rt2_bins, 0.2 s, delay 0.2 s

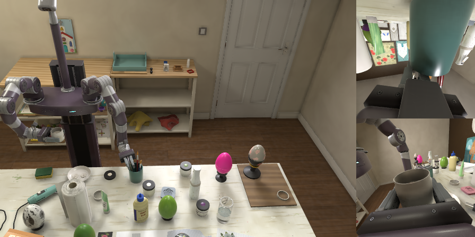R 300 13 211, 12 99 -2, 99 -12 0, 73. L 486 453 122, 95 30 3, -30 94 14, 19. Base. Camera 1734 583 1407, -80 9 -59, 7 100 5

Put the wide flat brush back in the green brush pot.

0 129 137 130 128 128 128 83 128 128 128 128 128 128 190 128 128 128
